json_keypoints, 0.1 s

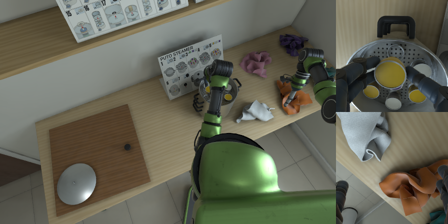R 696 -173 180, 7 1 -100, 100 0 7, 126, tips 0 -75 146, 12 74 147, -12 74 147. L 598 249 235, -9 -6 -99, 84 53 -11, 33, tips 0 25 145, 12 -25 146, -12 -25 146. Base. Camera 13 306 1131, 41 13 -90, 21 -98 -5
{"right": {"points": [687.2, -173.2, 300.1, 622.7, -172.5, 175.4, 768.4, -172.5, 185.5], "thumb": [0.0, -74.9, 145.6], "index": [11.5, 73.6, 146.7], "middle": [-11.5, 73.6, 146.7]}, "left": {"points": [609.4, 256.5, 354.2, 620.7, 263.3, 232.0, 575.8, 235.1, 237.9], "thumb": [0.0, 25.2, 144.5], "index": [11.5, -25.1, 146.4], "middle": [-11.5, -25.3, 146.4]}, "base": [0.0, 0.0, 0.000]}

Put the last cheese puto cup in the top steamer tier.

{"right": {"points": [687.5, -173.3, 300.0, 622.9, -172.7, 175.2, 768.7, -172.8, 185.4]}, "left": {"points": [609.5, 256.3, 349.4, 614.5, 259.1, 228.0, 582.2, 238.9, 232.3], "thumb": [0.0, 14.3, 141.4], "index": [11.5, -15.5, 144.2], "middle": [-11.5, -15.6, 144.1]}, "base": [0.1, -0.1, 0.000]}
